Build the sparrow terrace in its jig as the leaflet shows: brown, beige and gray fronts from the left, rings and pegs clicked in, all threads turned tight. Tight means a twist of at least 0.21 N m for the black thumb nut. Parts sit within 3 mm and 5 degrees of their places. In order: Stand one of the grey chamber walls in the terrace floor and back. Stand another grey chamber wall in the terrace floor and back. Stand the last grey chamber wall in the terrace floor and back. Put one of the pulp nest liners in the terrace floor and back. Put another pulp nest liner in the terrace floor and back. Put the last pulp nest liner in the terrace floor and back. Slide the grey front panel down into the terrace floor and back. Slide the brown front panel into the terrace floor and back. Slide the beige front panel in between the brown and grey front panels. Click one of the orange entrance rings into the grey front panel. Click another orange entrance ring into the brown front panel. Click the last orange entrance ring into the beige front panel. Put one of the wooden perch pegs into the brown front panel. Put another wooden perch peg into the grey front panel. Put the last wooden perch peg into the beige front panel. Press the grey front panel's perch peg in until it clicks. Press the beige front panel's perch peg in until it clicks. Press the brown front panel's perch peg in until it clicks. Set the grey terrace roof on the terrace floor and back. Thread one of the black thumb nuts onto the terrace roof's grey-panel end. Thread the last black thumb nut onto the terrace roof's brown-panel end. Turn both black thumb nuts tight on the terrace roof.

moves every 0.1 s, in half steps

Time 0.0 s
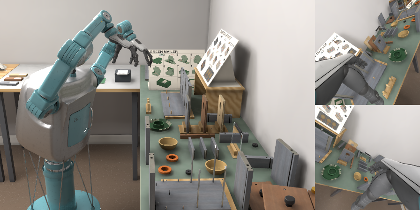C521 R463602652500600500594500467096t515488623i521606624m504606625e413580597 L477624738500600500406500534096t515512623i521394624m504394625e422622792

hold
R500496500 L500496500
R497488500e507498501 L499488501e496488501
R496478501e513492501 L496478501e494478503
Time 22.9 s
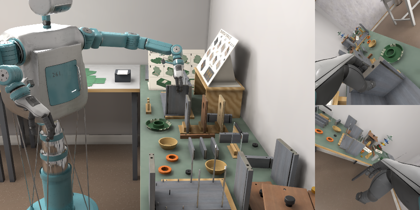C521 R403631510500600501588500452056t515511624i521582626m504582625e311584538 L532655715508600498492502600023t515473625i521436626m504435625e463595756

R452524407499494501500t500510500i500493500m500490500 L500424500t500505500m500493500
R453524405499494501500t500502500i500494500m500495500 L497410494501496501500i500497500
R453524405499494499500t500502500m500497500 L479424470501482501500
R453524405499494499500t500499500i500498500m500499500 L459450442500468503500
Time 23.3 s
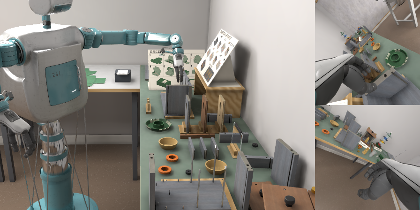C521 R393636490500600501590500456039t515519624i521573626m504573625e311585538 L531639713508600500487501599035t515478625i521428625m504428625e460590760

R453524408499494501500t500509499i500493499m500496499 L446464426499458504500
R456522414499494501500t500502500i500499500m500499500 L442470419497452506500
R465518428t500507499i500496499m500498499e537502489 L441474418496452504500
R473514448497498500500t500498500i500503500m500501500e533498487 L441474418496452504500
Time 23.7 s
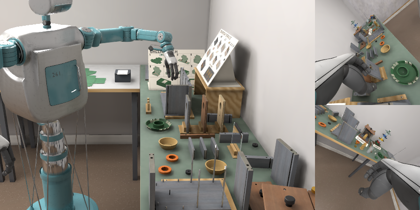C521 R384641472500600501591500460032t515523624i521569625m504571625e318586536 L519632697506600501456501590035t515478625i521428625m504428625e455586766

R486506472 L441472418497452506500
R494502489 L442474416497452506500
L445474419497452506500e534500466
L448474425497454506500
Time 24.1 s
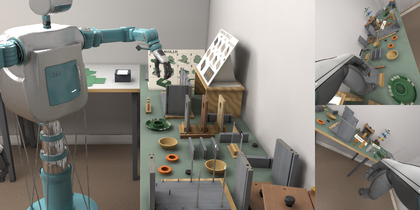C521 R382641469500600500592500460035t515522624i521572625m504571625e320586535 L507627679502600501428501570035t515478625i521428625m504428625e459587762

L458478441497462503500
L469486458499472501500
L483492477499486501500
L494496492
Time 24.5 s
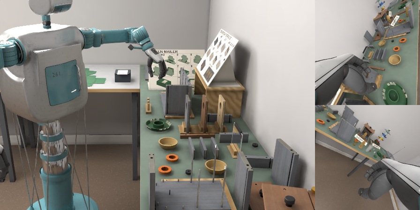C521 R382641469500600500592500460035t515522624i521572625m504571625e320586535 L500623670501600500416500554035t515478625i521428625m504428625e465587754

hold
hold
hold
B501501504
B506505515
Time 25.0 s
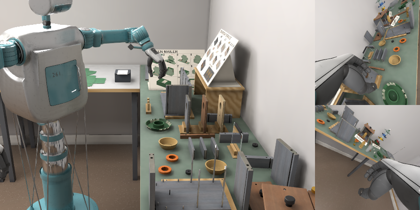C521 R383641469500600500592500460035t515522624i521572625m504571625e321586535 L500623670500600500415500553035t515478625i521428625m504428625e465587754

L501502501 B512510530
B517515544
B521519556
B525522564
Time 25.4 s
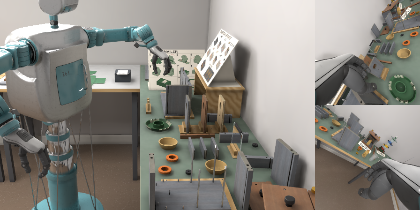C521 R411642473500600500595500470035t515522624i521572625m504571625e347586533 L506623686500600500410500544035t515478625i521428625m504428625e462587769

B526524569
B526524569
B524522565
R497498500500500500500 B522520558
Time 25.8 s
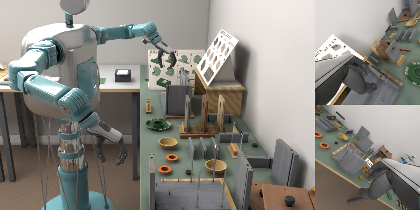C521 R471641494500600500600500493035t515522624i521572625m504571625e390586536 L515623723500600500403500522035t515478625i521428625m504428625e453587791

B518516548
B513511534
B507506519
hold
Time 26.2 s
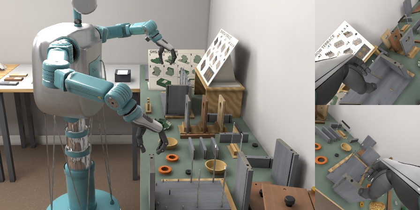C521 R498641509500600500600500504035t515522624i521572625m504571625e413586541 L515623741500600500401500511035t515478625i521428625m504428625e447587802

hold
hold
hold
hold
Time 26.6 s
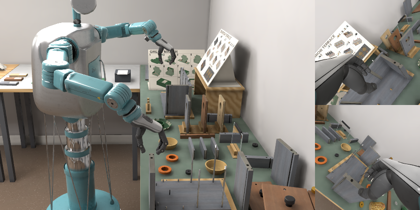C521 R497641508500600500600500504035t515522624i521572625m504571625e412586541 L515623741500600500401500511035t515478625i521428625m504428625e447587801

hold
hold
R501520496
R504540493
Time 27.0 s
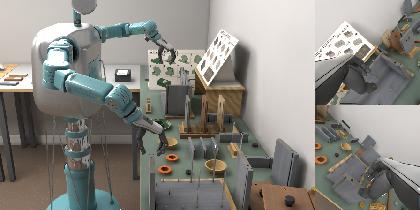C521 R497644508500600500600500504035t515522624i521572625m504571625e413586541 L515623741500600500401500511035t515478625i521428625m504428625e447587801

R504560493
R503568494
R501566499
R500556500
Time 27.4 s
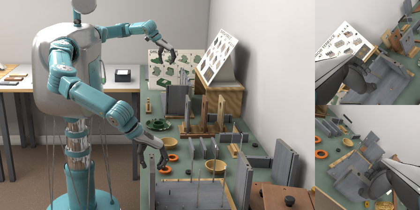C521 R498657507500600500600500504035t515522624i521572625m504571625e417591542 L515623741500600500401500511035t515478625i521428625m504428625e447587801

R500544500
R500532500
R500518500
hold
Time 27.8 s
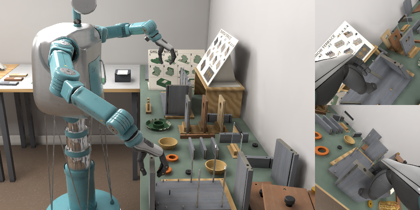C521 R498663507500600500600500504035t515522624i521572625m504571625e419594543 L515623741500600500401500511035t515478625i521428625m504428625e447587801

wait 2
Rt500505500i500496500m500496500
hold
Ri500496500m500496500
Rt500503500i500496500m500496500
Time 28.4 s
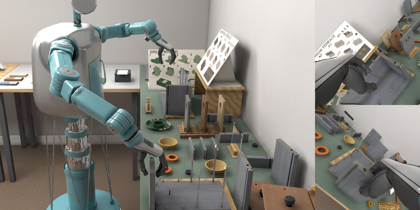C521 R498663507500600500600500504026t515526624i521568625m504567625e419594543 L515623741500600500401500511035t515478625i521428625m504428625e447587801

Rt500503500i500496500m500496500
Rt500503500i500496500m500496500
Rt500503500i500496500m500496500
Rt500503500i500496500m500496500
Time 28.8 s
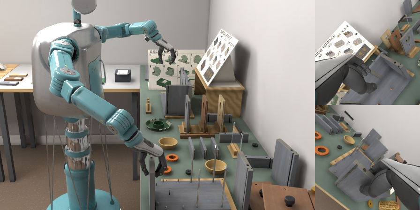C521 R498663507500600500600500504018t515529624i521563625m504563625e419594543 L515623741500600500401500511035t515478625i521428625m504428625e447587801

Rt500503500i500496500m500496500
Rt500504500i500496500m500496500
Rt499500500i500499500m499500500
Rt500507498i500497499m500499499
Rt501514496i500493497m500497498
Rt502518494i499489496m501494498
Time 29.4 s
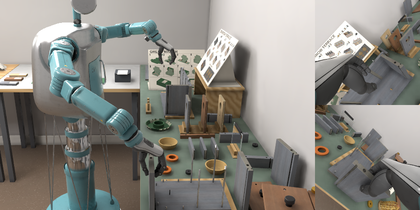C521 R498663507500600500600500504014t515531624i521560625m504561625e419594543 L515623741500600500401500511035t515478625i521428625m504428625e447587801

R500486500m500494498
R500458500i499488496m500493498
R501426501
R501398501t501516495
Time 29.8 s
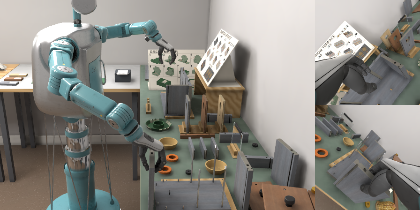C521 R498658507500600500600500504013t516532624i521560625m504560625e416591542 L515623741500600500401500511035t515478625i521428625m504428625e447587801

R501394516500496500500
R504408541500490500500
R508432571500486500500
R511454593500482500500e476482493
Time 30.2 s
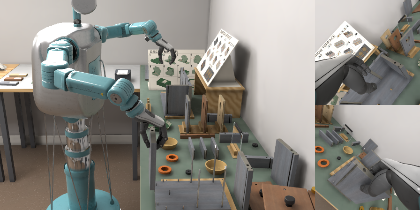C521 R499637515500600500599500510013t516532624i521560625m504560625e411585541 L515623741500600500401500511035t515478625i521428625m504428625e447587801

R514470605500480500500e483486497
R514478608500478500500
R514478608501478499500
R513476609501478499500
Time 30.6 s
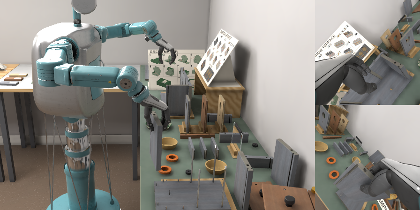C521 R502632537501600499597500525013t516532624i521560625m504560625e408584540 L515623741500600500401500511035t515478625i521428625m504428625e447587801

R513476609500478500500
R513476609500478500500
R514476608500480500500
R514476608501480499500e531490506
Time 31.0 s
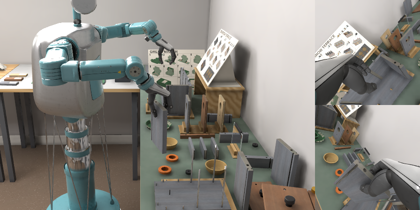C521 R504628560501600499592500540013t516532624i521560625m504560625e412583541 L515623741500600500401500511035t515478625i521428625m504428625e447587801

R513476606501478499500e533486507
R513476606500478500500e542486511
R514478608500478500500e548488514
R514478608499478499500e552488518
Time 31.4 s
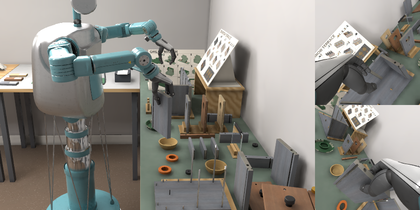C521 R507624583502600499584499554013t516532624i521560625m504560625e420580543 L515623741500600500401500511035t515478625i521428625m504428625e447587801

R513476606499478499500e555484521
R511476607500480500500e557484526
R511476607501480499500e562482531
R513476609501478499500
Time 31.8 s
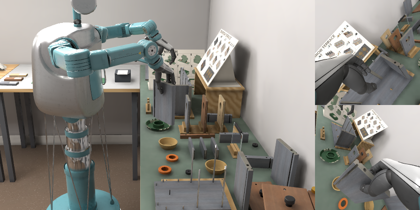C521 R510619605502600498575499566013t516532624i521560625m504560625e432577549 L515623741500600500401500511035t515478625i521428625m504428625e447587801

R513476606500478500500
R513476606500478500500
R514476608499478499500
R514476608500480497500e562480559
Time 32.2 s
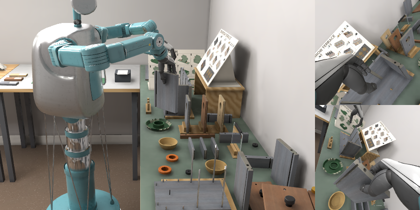C521 R513615628503600498564500577013t516532624i521560625m504560625e447574559 L515623741500600500401500511035t515478625i521428625m504428625e447588801

R513476606501480499500e559480562
R513476606500478500500e556482571
R513478606500478500500e555488575
R514476608500480497500e549486581
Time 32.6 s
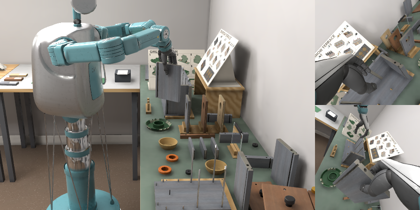C521 R516610650503600498551500586013t516532624i521560625m504560626e459570574 L515623741500600500401500511035t515478625i521428625m504428625e447587801

R511478607500480497500e545488585
R511476607499478499500e539492591
R511476605500478500500t500517494i500489496m501493496e537492599
R513478603500480500500e527496598
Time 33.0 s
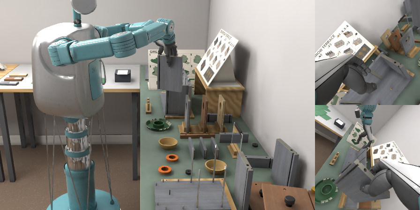C521 R518606673504600498537500593013t516532624i521560625m504560625e468568593 L515623741500600500401500511035t515478625i521428625m504428625e447587801

R511478591500482497500e518496589
R507484572500486497500e511494576
R504488544501492499500
R501494518
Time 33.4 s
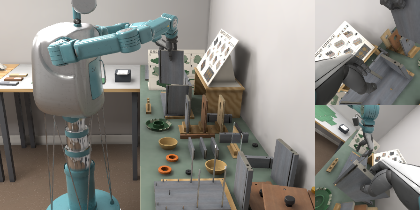C521 R520603688505600499527500596013t515532624i522560625m504560625e471568609 L515623741500600500401500511035t515478625i521428625m504428625e447587801

hold
hold
hold
B500500501
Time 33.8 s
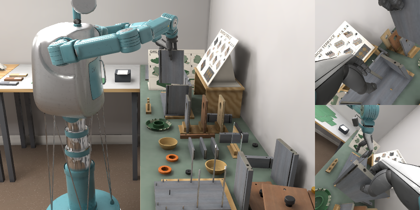C521 R520603689505600499527499596013t515532624i522560625m504560625e471568610 L515623741500600500401500511035t515478625i521428625m504428625e447587801

B503504510
B509512526
B514520543
B518527555
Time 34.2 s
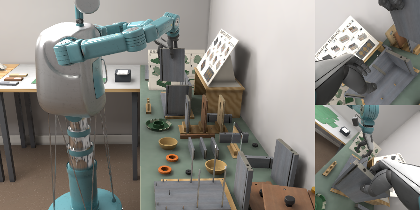C521 R522603698505600500522499598013t515532624i522560625m504560625e479568620 L514623749500600501400500506035t515478625i521428625m504428625e441587809

B520530561
B520529561
B517525555
B513520543
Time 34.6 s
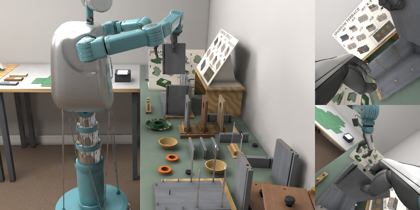C521 R525603738505600500502500600013t515532624i522560625m504560625e498568649 L507623787500600500401500486035t515478625i521428625m504428625e425587828

B508512526
B503504509
hold
hold
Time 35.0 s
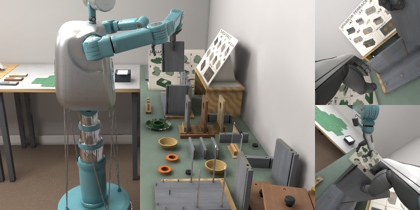C521 R525603747505600501497500600013t515532624i522560625m504560625e501568657 L504623795500600500402500481035t515478625i521428625m504428625e421587832

hold
hold
Rt501516495m500493497
hold
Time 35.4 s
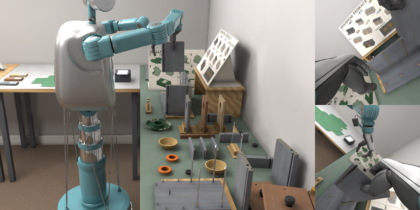C521 R525603747505600501497500600013t515532624i522560625m504560625e501568656 L504623795500600500402500481035t515478625i521428625m504428625e421587832

hold
hold
R501524499
R503554497
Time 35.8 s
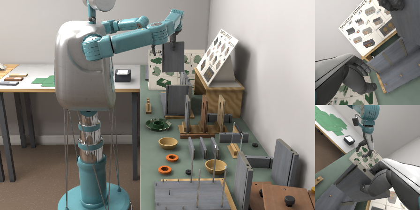C521 R525605747505600501497499600013t515532624i522559625m504560625e502569656 L504623795500600500402500481035t515478625i521428625m504428625e421587832

R504584499
R503598500
R500608500e507548496
R497608500
